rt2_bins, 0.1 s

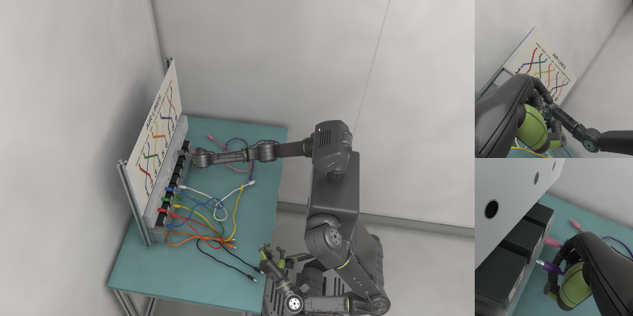R 651 -321 40, 34 -7 -94, -1 -100 7, 1, tips 18 35 106, 18 57 107, 6 45 62, -10 43 56, -22 42 51. L 210 181 249, 8 -99 9, -87 -11 -49, 17, tips 17 -25 106, 17 -69 108, 6 -44 75, -10 -40 66, -21 -39 59. Base. Camera 175 1013 1746, 12 -63 -77, -98 -17 -2

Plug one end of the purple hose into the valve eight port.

0 127 128 128 128 128 128 255 127 125 131 127 130 131 128 128 127 128 128 127 128 128 128 128 128 128 128 128 128 210 128 128 128 128 128 128 128 128 128 128 128 128 128 128 128 128 128 128
